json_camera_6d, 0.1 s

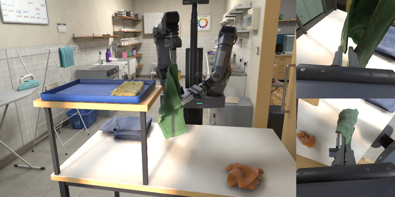R 136 -194 1251, 8 98 20, -29 -17 94, 3. L 187 19 1274, -83 56 -5, -22 -25 94, 13. Base. Camera 1415, -3 -96 -27
{"right": {"position": [0.136, -0.194, 1.251], "rotation": [-0.954, 0.136, -0.268, -0.289, -0.169, 0.942], "gripper": 0.003}, "left": {"position": [0.187, 0.019, 1.274], "rotation": [-0.513, -0.790, -0.335, -0.225, -0.253, 0.941], "gripper": 0.013}, "base": [0.000, 0.000, 0.000]}

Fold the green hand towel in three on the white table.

{"right": {"position": [0.136, -0.194, 1.251], "rotation": [-0.954, 0.136, -0.267, -0.288, -0.169, 0.943], "gripper": 0.004}, "left": {"position": [0.187, 0.020, 1.273], "rotation": [-0.513, -0.790, -0.335, -0.225, -0.253, 0.941], "gripper": 0.010}, "base": [0.000, 0.000, 0.000]}
